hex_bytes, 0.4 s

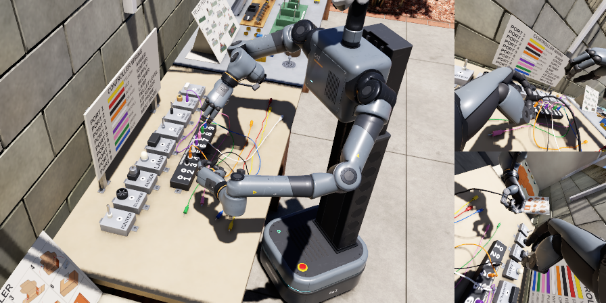R -31 1078 1398, -41 91 11, -41 -7 -91, 25, tips 17 26 123, 25 67 124, 6 67 124, -13 40 66. L -19 1167 1241, 12 33 94, 97 14 -18, 0, tips 16 -34 107, 25 -55 109, 6 -45 64, -14 -43 56. Base. Camera 1361, 2 66 75, 100 -3 0

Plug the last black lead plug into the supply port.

96793F6657A5618618BD6800800800800800800800800800800800800A2477AB457DBB418E6FFF800800800800800800800800800800800800800800800
